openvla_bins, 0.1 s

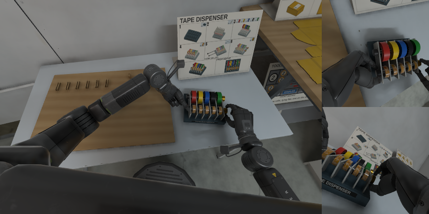R 293 21 631, -8 -27 96, 5 -96 -27, 14, tips 15 27 125, 15 69 125, 6 43 74, -10 40 66, -21 39 60. L 118 1 645, 63 76 16, -5 24 -97, 11, tips 15 -29 125, 16 -66 126, 7 -43 74, -10 -40 66, -21 -39 59. Base. Head 7 58. Camera 621, -1 -50 -86

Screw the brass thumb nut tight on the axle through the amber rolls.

128 128 128 128 128 128 19 128 130 128 128 127 128 128 128 128 128 128 128 128 128 128 128 128 128 128 128 128 11 128 126 128 128 130 128 128 128 128 128 128 128 128 128 128 128 128 128 128 128
